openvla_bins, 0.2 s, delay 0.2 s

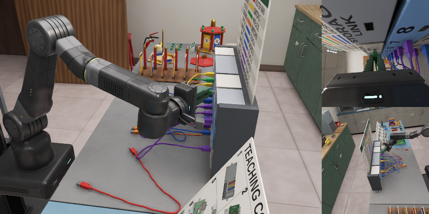R 133 -43 881, 68 -35 64, -1 88 48, 11. Base. Camera 591, 0 -88 -48

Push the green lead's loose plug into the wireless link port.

130 128 128 128 128 128 0 128 128 128
